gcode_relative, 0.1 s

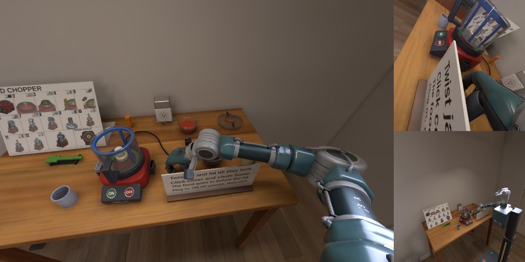R 482 6 31, 1 1 -100, 50 86 1, 41, tips 15 15 124, 24 71 125, 6 72 125, -10 40 58, -21 40 53. Base. Camera 137 -16 557, 74 -11 -67, -15 -99 0

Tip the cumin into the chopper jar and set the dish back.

G91 G1 X0.0 Y-0.7 Z14.0 A0.0 B0.0 C0.0 S26.3
M100 (little) -0.2 0.2 -1.2
